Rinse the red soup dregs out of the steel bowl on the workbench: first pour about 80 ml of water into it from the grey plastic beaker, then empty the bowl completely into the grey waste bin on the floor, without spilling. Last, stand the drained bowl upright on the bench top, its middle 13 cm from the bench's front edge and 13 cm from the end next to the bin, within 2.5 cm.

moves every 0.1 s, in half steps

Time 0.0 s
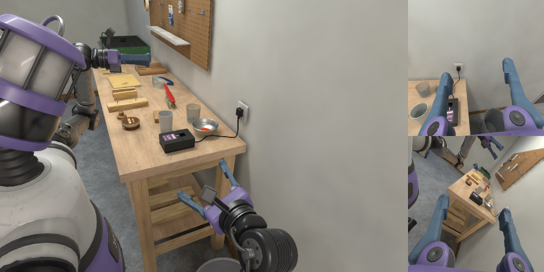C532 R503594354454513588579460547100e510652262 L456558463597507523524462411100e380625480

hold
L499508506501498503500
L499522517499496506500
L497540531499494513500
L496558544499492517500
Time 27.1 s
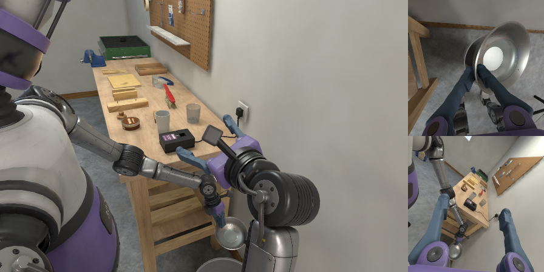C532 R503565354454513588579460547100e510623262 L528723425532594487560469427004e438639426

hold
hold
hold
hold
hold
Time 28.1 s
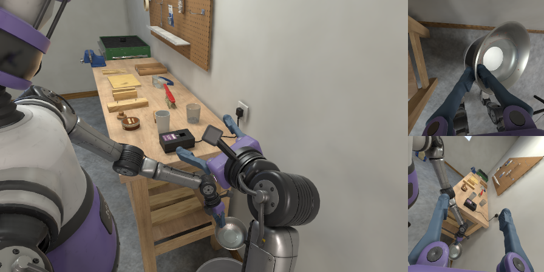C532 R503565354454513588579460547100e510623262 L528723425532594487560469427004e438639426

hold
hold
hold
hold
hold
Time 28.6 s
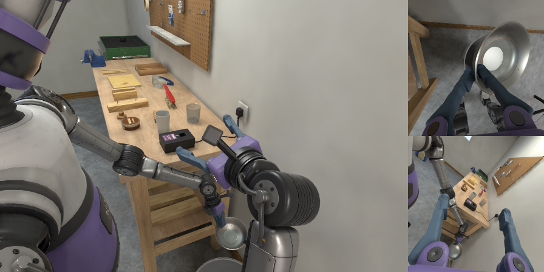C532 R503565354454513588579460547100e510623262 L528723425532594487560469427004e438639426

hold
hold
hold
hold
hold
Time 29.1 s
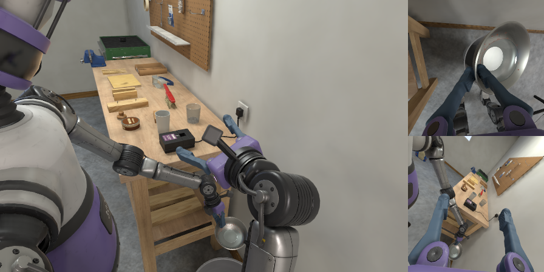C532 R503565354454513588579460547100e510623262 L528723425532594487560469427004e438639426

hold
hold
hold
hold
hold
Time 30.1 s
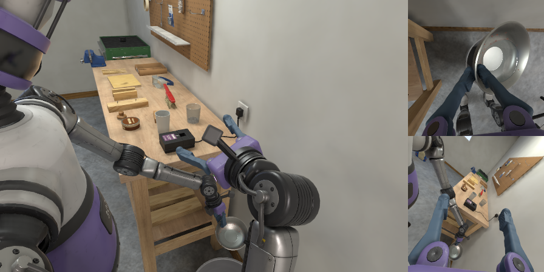C532 R503565354454513588579460547100e510623262 L530722425533594492557474422004e439638425

L521482498523514497500
L521482496524514495500
L519484495525516493500
L518484495525516493500
L517484492523514493500
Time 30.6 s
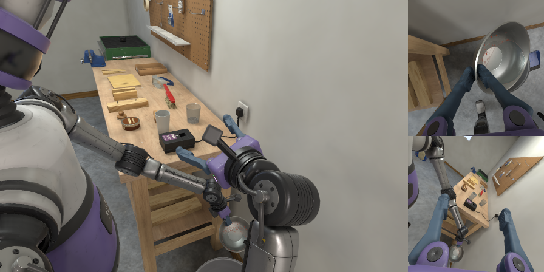C532 R503565354454513588579460547100e510623262 L535718424536593510544492411004e441637423

L517484490523514493500
L516484488523516493500
L516484488524516491500
L515484487524514491500
L512484483522514490500
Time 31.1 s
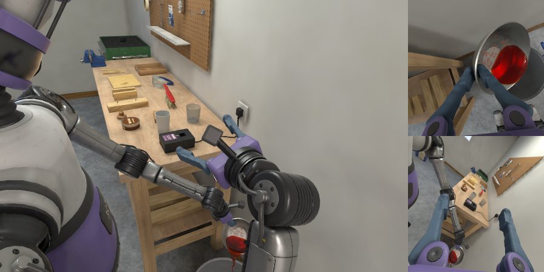C532 R503565354454513588579460547100e510623262 L540714421545585526531512406004e442637421

L512484483523516488500
L509486484523516488500
L508484482523514488500
L506484481523514488500
L506484481521516487500
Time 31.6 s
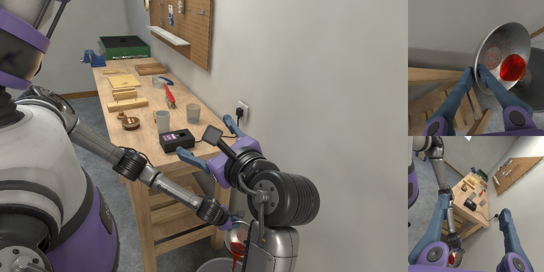C532 R503565354454513588579460547100e510623262 L543709416559572536520531407004e440639420

L505484483522516485500
L503484479522516484500
L500484476522516484500
L498484475523516482500
L498486475522518479500
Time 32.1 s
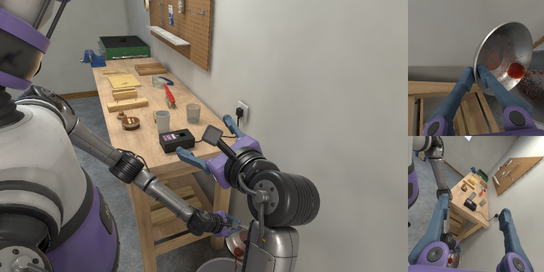C532 R503565354454513588579460547100e510623262 L543705410574554540512548413004e437641420

L496488474523518477500
L493488475523518477500
L492490474523518477500
L490492478521518477500
L488494477519518476500
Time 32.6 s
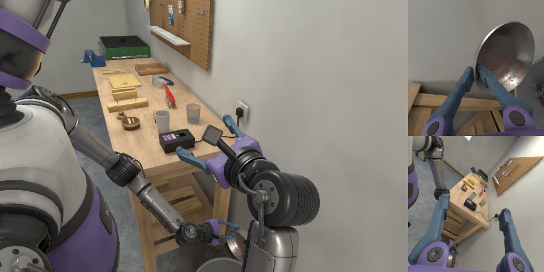C532 R503565354454513588579460547100e510623262 L542702403590528534509564424004e434644419

L485496478519518476500
L485498480519518476500
L486498483517516477500
L489500486513512481500
L492500492507508488500
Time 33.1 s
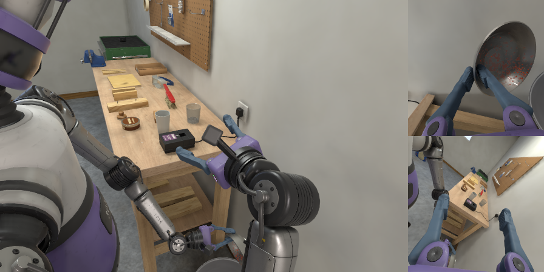C532 R503565354454513588579460547100e510623262 L538702398597503522513574434004e434645414

L497498497
hold
L500500500501500498500
L500500500
L500500500500500500500
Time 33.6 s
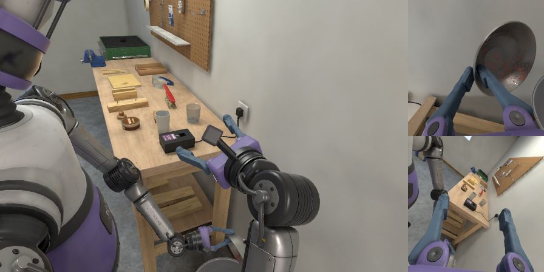C532 R503565354454513588579460547100e510623262 L537702398598500520514575435004e434645413

hold
hold
hold
hold
hold
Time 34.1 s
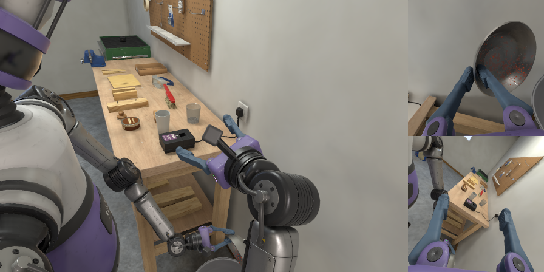C532 R503565354454513588579460547100e510623262 L537702398598500520514575435004e434645413

hold
hold
hold
hold
hold
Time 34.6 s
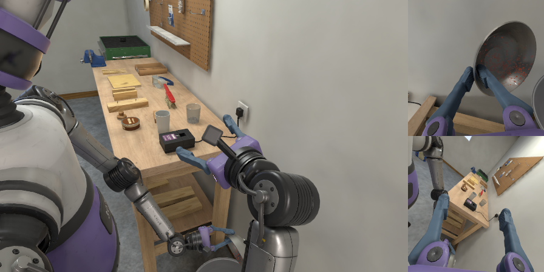C532 R503565354454513588579460547100e510623262 L537702398598500520514575435004e434645413

hold
hold
hold
hold
hold
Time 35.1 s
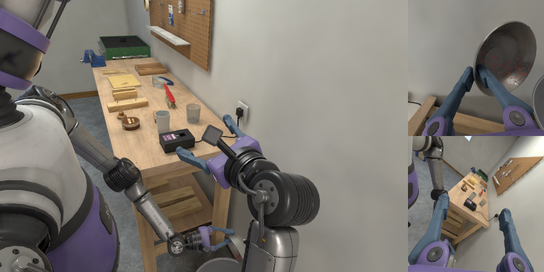C532 R503565354454513588579460547100e510623262 L537702398598500520514575435004e434645413

hold
hold
hold
hold
hold
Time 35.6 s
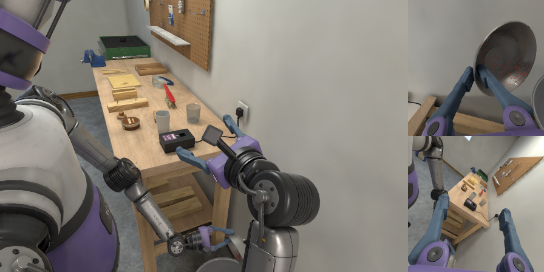C532 R503565354454513588579460547100e510623262 L537702398598500520514575435004e434645413

hold
hold
hold
hold
hold
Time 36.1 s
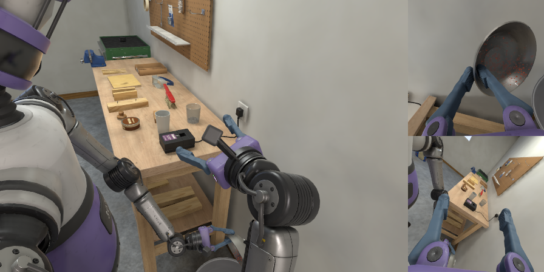C532 R503565354454513588579460547100e510623262 L537702398598500520514575435004e434645413

hold
hold
hold
hold
hold
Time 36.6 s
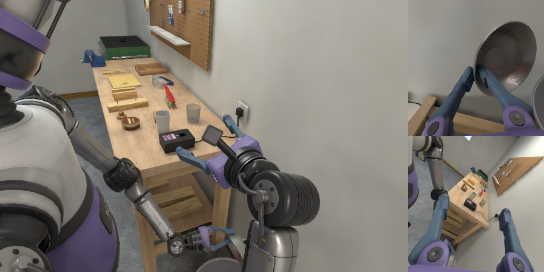C532 R503565354454513588579460547100e510623262 L537702398598500520514575435004e434645413

hold
hold
hold
hold
hold
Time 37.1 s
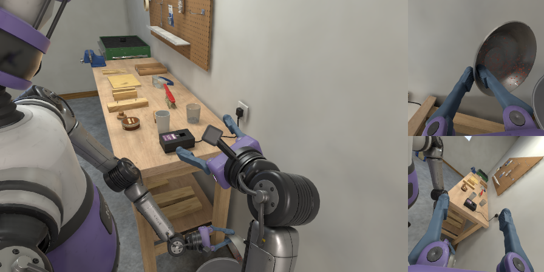C532 R503565354454513588579460547100e510623262 L537702398598500520514575435004e434645413

hold
hold
hold
hold
hold
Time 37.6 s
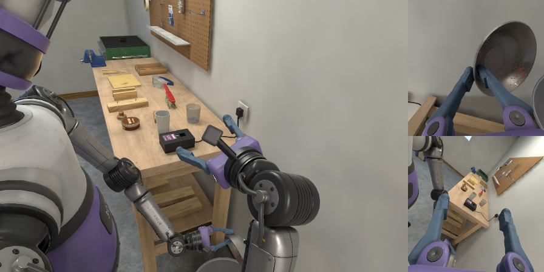C532 R503565354454513588579460547100e510623262 L537702398598500520514575435004e434645413

hold
hold
hold
hold
hold
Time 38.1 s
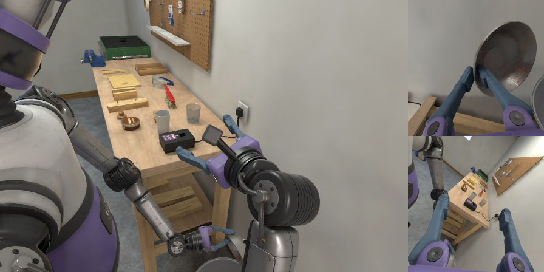C532 R503565354454513588579460547100e510623262 L537702398598500520514575435004e434645413

hold
hold
hold
hold
hold
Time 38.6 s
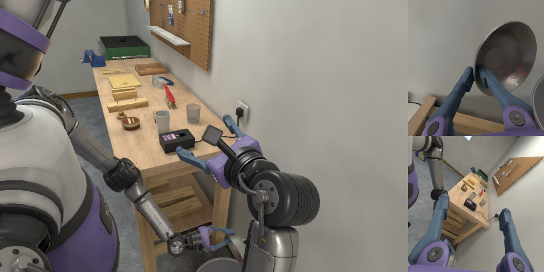C532 R503565354454513588579460547100e510623262 L537702398598500520514575435004e434645413

hold
hold
hold
hold
hold
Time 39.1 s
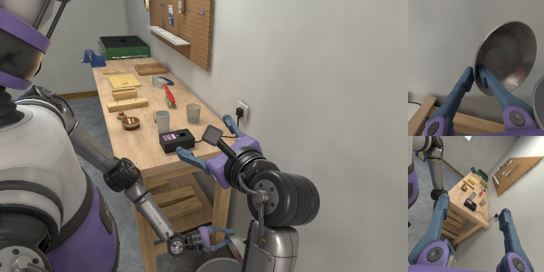C532 R503565354454513588579460547100e510623262 L537702398598500520514575435004e434645413

hold
hold
hold
hold
hold
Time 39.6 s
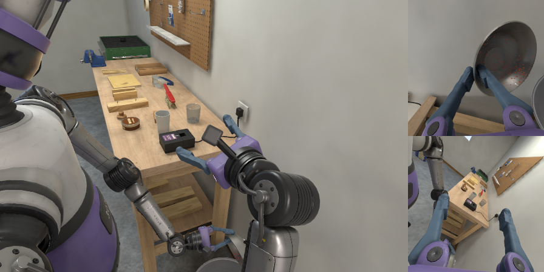C532 R503565354454513588579460547100e510623262 L537702398598500520514575435004e434645413

hold
hold
hold
hold
hold
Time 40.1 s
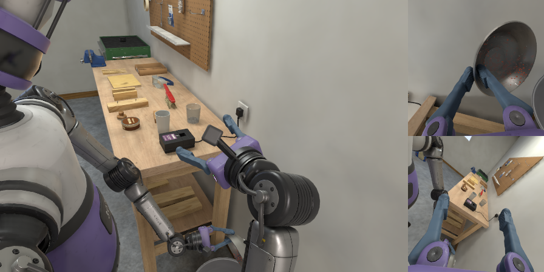C532 R503565354454513588579460547100e510623262 L537702398598500520514575435004e434645413

hold
hold
hold
hold
hold
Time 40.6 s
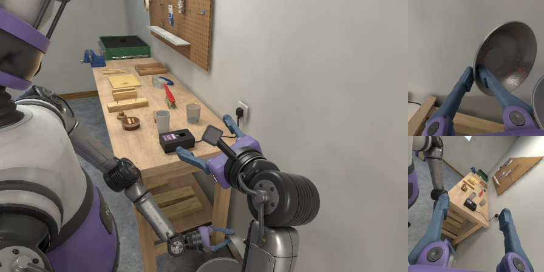C532 R503565354454513588579460547100e510623262 L537702398598500520514575435004e434645413

hold
hold
hold
hold
hold
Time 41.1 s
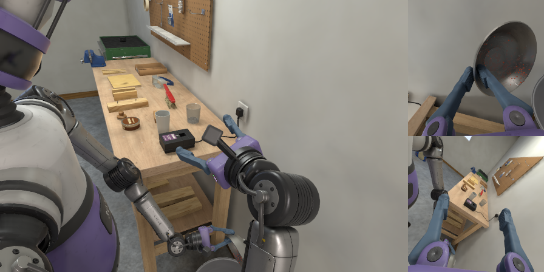C532 R503565354454513588579460547100e510623262 L537702398598500520514575435004e434645413

hold
hold
hold
hold
hold
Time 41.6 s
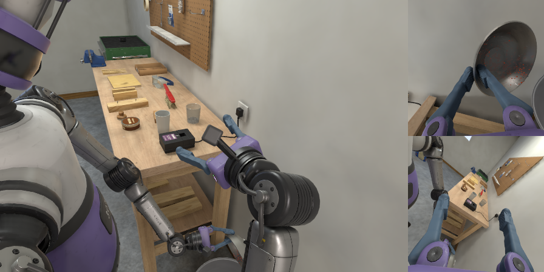C532 R503565354454513588579460547100e510623262 L537702398598500520514575435004e434645413

hold
hold
hold
hold
hold
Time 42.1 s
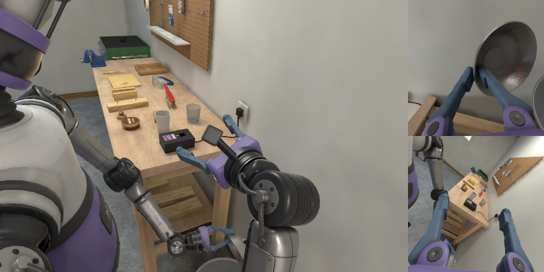C532 R503565354454513588579460547100e510623262 L537702398598500520514575435004e434645413

hold
hold
hold
hold
hold
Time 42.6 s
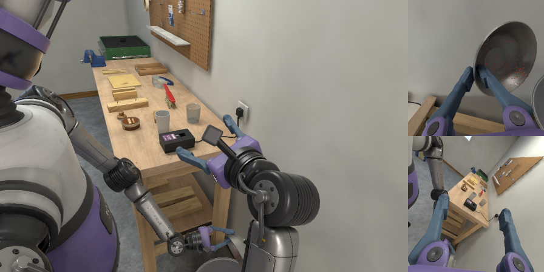C532 R503565354454513588579460547100e510623262 L537702398598500520514575435004e434645413

hold
hold
hold
hold
hold
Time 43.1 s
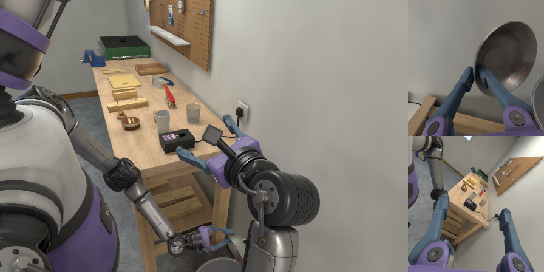C532 R503565354454513588579460547100e510623262 L537702398598500520514575435004e434645413

hold
hold
hold
hold
hold
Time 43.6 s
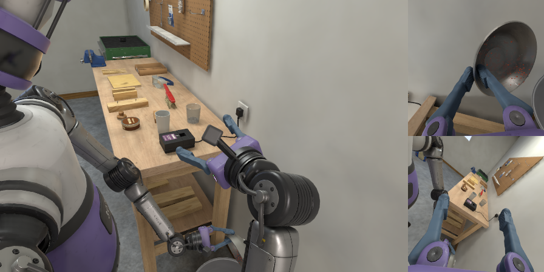C532 R503565354454513588579460547100e510623262 L537702398598500520514575435004e434645413

hold
hold
hold
L502494505496496505500
L505490509492492509500
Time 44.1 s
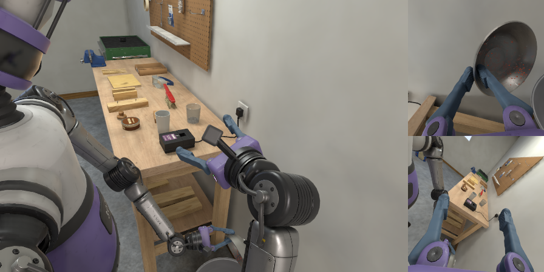C532 R503565354454513588579460547100e510623262 L537702398598502522513574434004e434645415

L510486513489490515500
L512482516485486520500
L515476522481484522500
L515476522481482524500
L515474522479482523500
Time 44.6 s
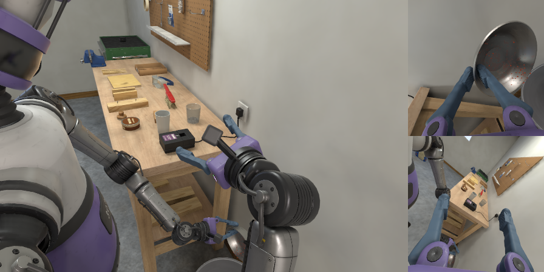C532 R503565354454513588579460547100e510623262 L541696403591525533509565425004e432644423

L513474521479482523500
L511470525479480523500
L507466525477480523500
L500464526476482520500
L491462531475480517500
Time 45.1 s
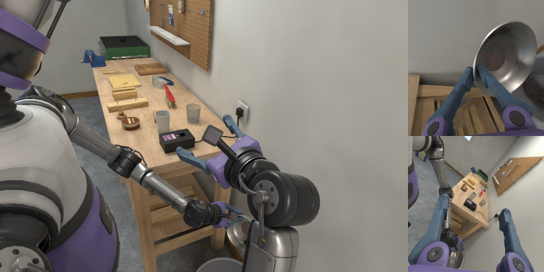C532 R503565354454513588579460547100e510623262 L543688410576552540511550414004e434641428

L476460535475478513500
L458460541474476508500
L439462543475474502500
L427462547474472500500
L419464550474472500500
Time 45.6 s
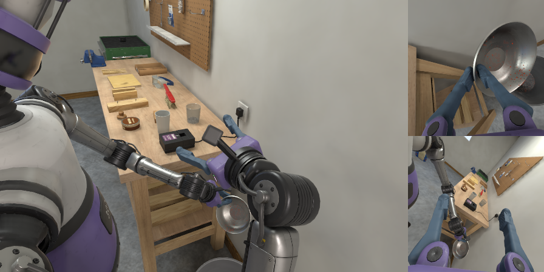C532 R503565354454513588579460547100e510623262 L529677421563567540529528408004e425641438

L419464550475472498500
L422464549475470498500
L419462550475470498500
L419462550475470498500
L419464550475470498500
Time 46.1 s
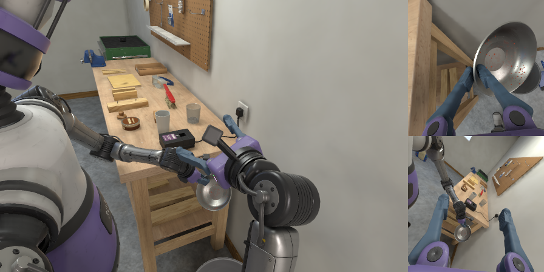C532 R503565354454513588579460547100e510623262 L507666434554575538553505415004e407641448

L419464550474472500500e439494525
L419462550474472500500e438492523
L422462549475470498500
L422464549475470498500
L419464550474470500500
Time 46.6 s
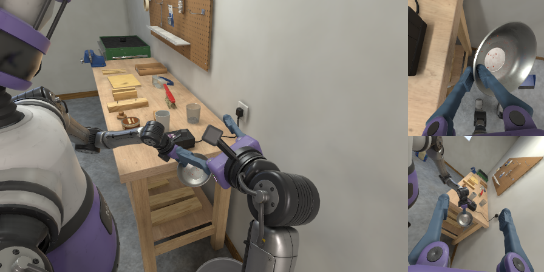C532 R503565354454513588579460547100e510623262 L485655447546583531573485433004e389637456

L419462550474470500500e431476518
L419462550474470500500e431476513
L419464550474470500500e428474510
L419464550475470498500e428474501
L419464550474470500500e433482493
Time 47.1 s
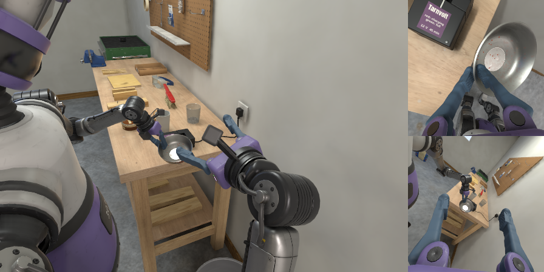C532 R503565354454513588579460547100e510623262 L462644460540589521587470460004e368630459

L421466551474470500500e444494482
L421472551474470500500e441488481
L419484550476470500500e435480480
L419494550478472499500e432478477
L424514550481478498500e441496461
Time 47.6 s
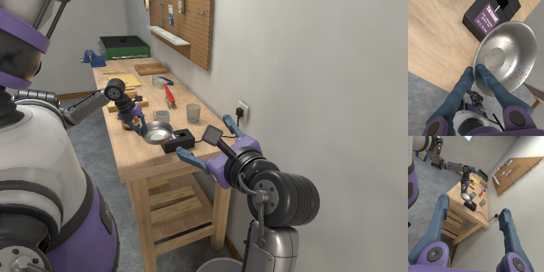C532 R503565354454513588579460547100e510623262 L440638473538592509592463491004e351626453

L429534547487484501500e456514450
L438554541493490501500
L448568534
L464570523
L478564515500498500500
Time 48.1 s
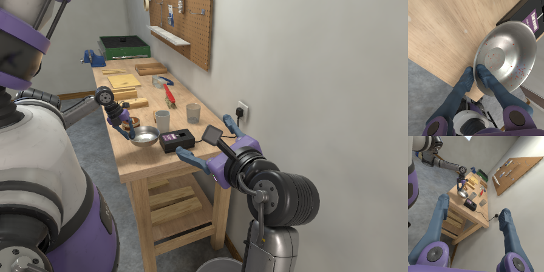C532 R503565354454513588579460547100e510623262 L425652482538593505593462500004e342631439

L490552507
L497538503
L498526499
L498518499
hold
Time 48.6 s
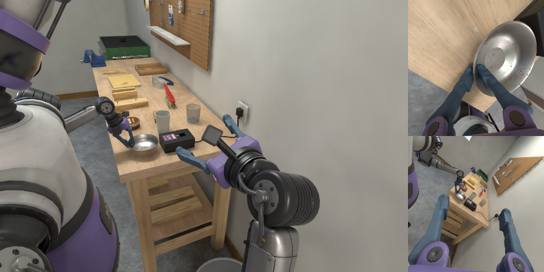C532 R503565354454513588579460547100e510623262 L423662483537593505593463501004e340632435

hold
L500500500
hold
hold
hold
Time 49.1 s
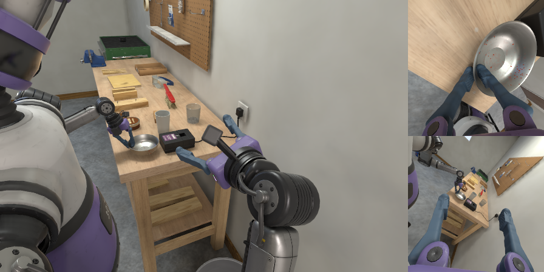C532 R503565354454513588579460547100e510623262 L423662483537593505593462501004e340633435

hold
hold
hold
hold
hold
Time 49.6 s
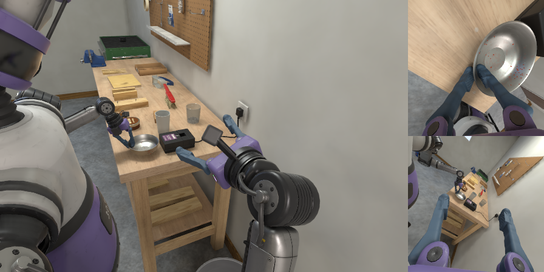C532 R503565354454513588579460547100e510623262 L423662483537593505593462501004e340633435

hold
hold
hold
hold
hold
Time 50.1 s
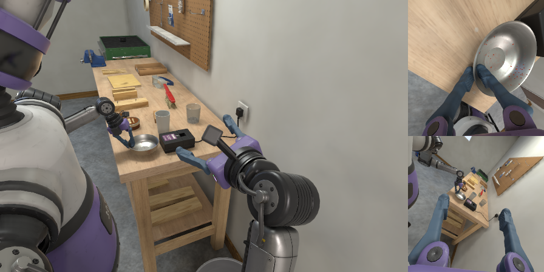C532 R503565354454513588579460547100e510623262 L423662483537593505593462501004e340633435

hold
hold
hold
hold
hold
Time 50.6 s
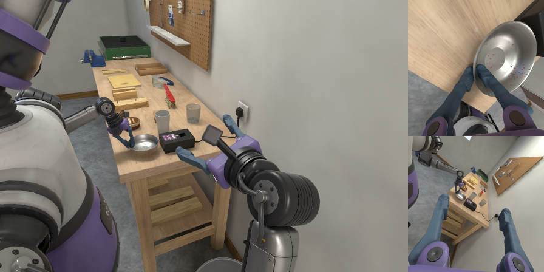C532 R503565354454513588579460547100e510623262 L423662483537593505593462501004e340633435

hold
hold
hold
hold
hold
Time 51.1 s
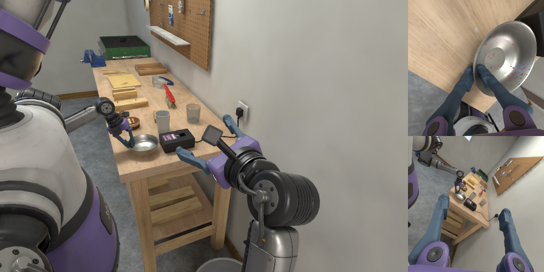C532 R503565354454513588579460547100e510623262 L423662483537593505593462501004e340633435

hold
hold
hold
hold
hold
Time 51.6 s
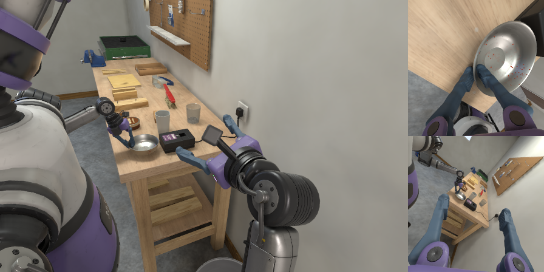C532 R503565354454513588579460547100e510623262 L423662483537593505593462501004e340633435

hold
hold
hold
hold
hold
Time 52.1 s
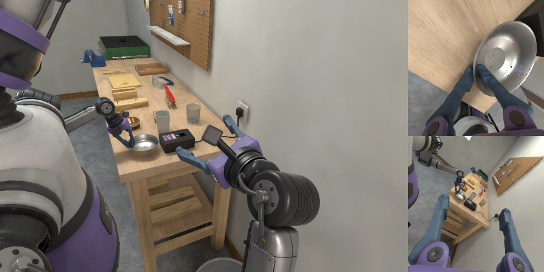C532 R503565354454513588579460547100e510623262 L423662483537593505593462501004e340633435

hold
hold
hold
hold
hold
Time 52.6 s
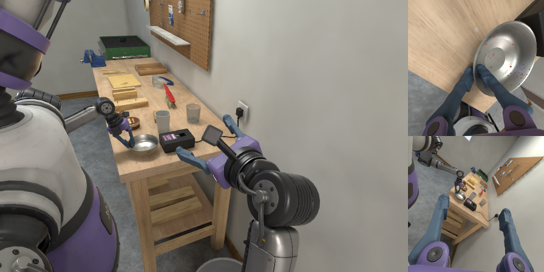C532 R503565354454513588579460547100e510623262 L423662483537593505593462501004e340633435

hold
hold
hold
hold
hold
